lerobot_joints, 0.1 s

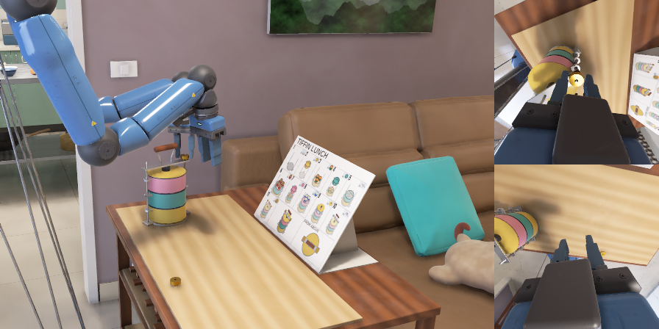R joints -15 16 106 0 -113 -4, 521 -100 1076, 14 4 -99, 33 -94 1, 35. L joints -7 17 93 0 -109 69, 529 162 1014, 0 0 -100, 89 -46 1, 32. Torso joints 838. Base. Camera 3 -1484 1539, 39 87 -31, 91 -40 3
{"right_j1.pos": -14.6, "right_j2.pos": 15.7, "right_j3.pos": 105.8, "right_j4.pos": 0.2, "right_j5.pos": -113.4, "right_j6.pos": -4.4, "right_grip.pos": 38, "left_j1.pos": -6.8, "left_j2.pos": 16.7, "left_j3.pos": 93.0, "left_j4.pos": 0.2, "left_j5.pos": -109.4, "left_j6.pos": 69.1, "left_grip.pos": 34, "t1.pos": 838.3, "forward.pos": 0.0, "left.pos": 0.0, "turn_left.pos": 0.0}

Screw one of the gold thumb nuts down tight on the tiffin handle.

{"right_j1.pos": -14.6, "right_j2.pos": 15.7, "right_j3.pos": 105.8, "right_j4.pos": 0.2, "right_j5.pos": -113.4, "right_j6.pos": -4.5, "right_grip.pos": 38, "left_j1.pos": -7.0, "left_j2.pos": 16.6, "left_j3.pos": 93.0, "left_j4.pos": -0.2, "left_j5.pos": -109.2, "left_j6.pos": 60.2, "left_grip.pos": 34, "t1.pos": 838.3, "forward.pos": 0.1, "left.pos": 0.0, "turn_left.pos": 0.0}
